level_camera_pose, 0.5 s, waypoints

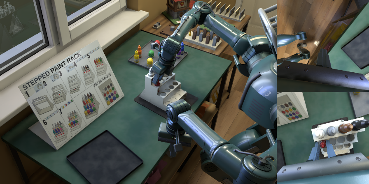R 81 864 1064, -23 96 18, 64 1 77, 22. L 121 883 677, 0 100 0, -97 0 25, 0. Base. Camera 1766, 0 66 75, 100 0 0
R520716516477596518564501577022 L530721419500600500403500525000 B500500500

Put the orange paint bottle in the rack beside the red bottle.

R519697522476596517562501578022
